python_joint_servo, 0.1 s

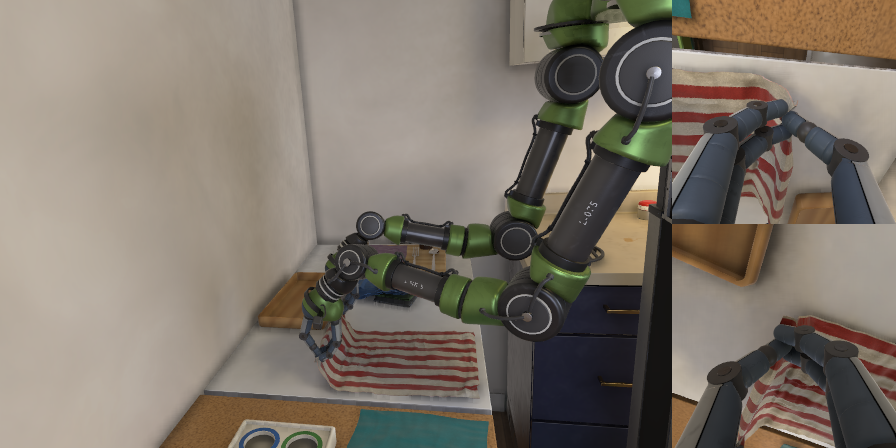R joints -1 11 91 18 -58 152, 626 -186 88, 13 0 -99, -90 -42 -11, 0, tips 0 -1 145, 12 0 145, -12 5 147. L joints -22 15 85 -19 -57 -153, 625 37 87, 12 0 -99, 99 0 12, 0, tips 0 7 145, 12 -5 146, -12 2 144. Torso joints 687. Base. Camera 355 928 644, 22 -94 -27, -97 -21 -9
right.servo_j([-0.014, 0.191, 1.590, 0.309, -1.020, 2.645])
right.gripper.move(0.000)
right.move_thumb(0.000, -0.001, 0.145)
right.move_index(0.012, 0.000, 0.145)
right.move_middle(-0.012, 0.005, 0.147)
left.servo_j([-0.391, 0.270, 1.479, -0.339, -0.989, -2.678])
left.gripper.move(0.000)
left.move_thumb(0.000, 0.007, 0.145)
left.move_index(0.012, -0.005, 0.146)
left.move_middle(-0.012, 0.002, 0.144)
torso.move(0.687)
base.move(0.000, 0.000, 0.000)

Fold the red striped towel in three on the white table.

right.servo_j([-0.013, 0.122, 1.699, 0.309, -1.034, 2.637])
right.move_thumb(0.000, 0.028, 0.124)
right.move_index(0.012, -0.020, 0.133)
right.move_middle(-0.012, -0.021, 0.132)
left.servo_j([-0.416, 0.208, 1.585, -0.365, -1.016, -2.662])
left.move_thumb(0.000, -0.023, 0.125)
left.move_index(0.012, 0.019, 0.133)
left.move_middle(-0.012, 0.019, 0.133)
